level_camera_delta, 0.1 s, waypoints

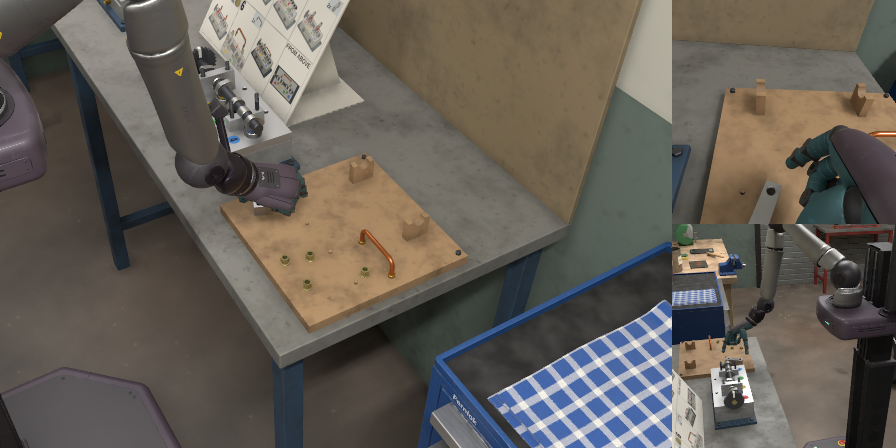R -77 919 1042, -8 87 48, 99 0 15, 61, tips 14 -5 125, 15 98 126, 6 44 74, -10 40 66, -22 39 60. Base. Camera 971, 2 69 73, 100 -3 0

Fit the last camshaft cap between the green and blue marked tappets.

R500500502499500500499t500500500i500500500m500500499r500500500l500500499 B500500500
